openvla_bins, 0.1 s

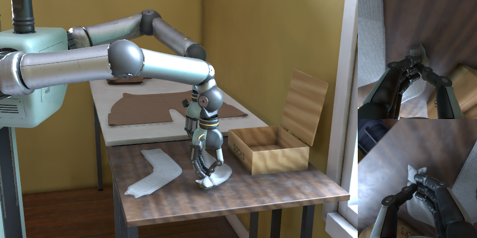R 85 162 1478, -3 95 32, -95 -13 29, 0, tips 0 -9 144, 23 2 146, 0 6 148, -23 0 145. L 71 73 1746, -2 96 29, 86 -13 50, 0, tips 0 8 146, 23 1 145, 0 -8 149, -23 1 145. Base. Camera 677, 0 -95 -31

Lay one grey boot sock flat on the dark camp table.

128 128 128 128 128 128 1 128 128 128 128 128 128 128 128 128 128 128 128 128 128 128 128 128 128 0 128 128 128 128 128 128 128 128 128 128 128 128 128 128 128
